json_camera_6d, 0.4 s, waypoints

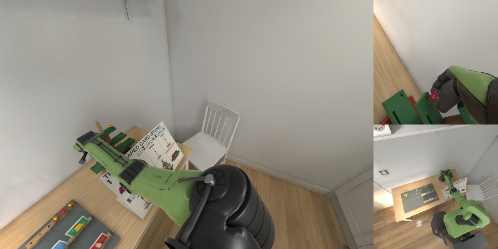R -539 150 699, -9 48 88, -97 -24 4, 14, tips 15 30 124, 24 59 125, 7 60 125, -10 43 56. Base. Head -60 39. Camera 737, 0 -78 -63
{"arm": {"position": [-0.539, 0.150, 0.699], "rotation": [-0.229, 0.846, -0.482, -0.970, -0.242, 0.036], "gripper": 0.014, "thumb": [0.015, 0.030, 0.124], "index": [0.024, 0.059, 0.125], "middle": [0.007, 0.060, 0.125], "ring": [-0.010, 0.043, 0.056]}, "base": [0.000, 0.000, 0.000], "head": [-1.053, 0.677]}

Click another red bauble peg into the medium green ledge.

{"arm": {"position": [-0.539, 0.156, 0.703], "rotation": [-0.203, 0.862, -0.465, -0.976, -0.218, 0.020], "gripper": 0.000, "thumb": [0.015, 0.039, 0.123], "index": [0.022, 0.055, 0.123], "middle": [0.006, 0.055, 0.124], "ring": [-0.010, 0.043, 0.056]}, "base": [0.000, 0.000, 0.000], "head": [-1.051, 0.677]}
